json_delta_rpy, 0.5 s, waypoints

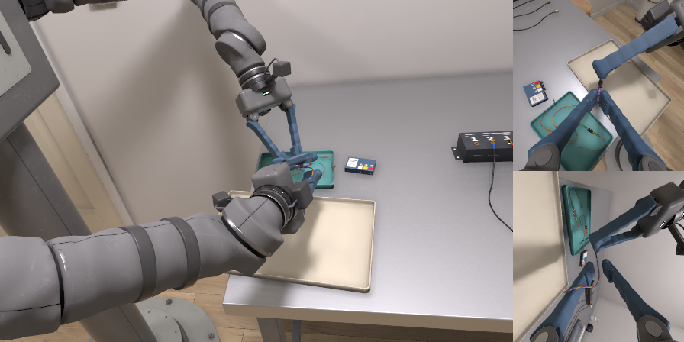R 633 -32 110, 31 90 -31, -21 38 90, 16. L 600 12 89, 35 -57 -75, -83 -56 4, 3. Camera 663 -581 548, -18 77 -61, 98 10 -15

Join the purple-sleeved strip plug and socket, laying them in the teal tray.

{"right": {"position": {"x": -5.3, "y": -59.0, "z": 24.5}, "rotation": {"roll": -0.4, "pitch": -0.5, "yaw": -0.5}}, "left": {"position": {"x": -5.9, "y": 3.0, "z": 18.2}, "rotation": {"roll": 3.3, "pitch": 6.1, "yaw": 6.1}, "grip": 0.00}}
